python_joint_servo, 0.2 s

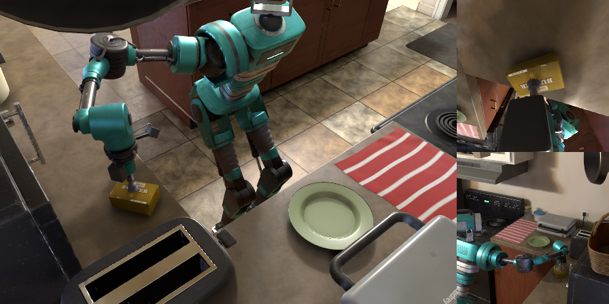R joints 74 113 -53 79 -71 81 -149, 288 -591 48, 16 -3 -99, -86 -50 -12, 0. Torso joints 388. Camera 907 -781 754, -57 43 -70, 60 80 0
arm.servo_j([1.286, 1.976, -0.917, 1.374, -1.241, 1.420, -2.608])
arm.gripper.move(0.000)
torso.move(0.388)

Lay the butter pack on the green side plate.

arm.servo_j([1.295, 1.974, -0.960, 1.386, -1.238, 1.382, -2.608])
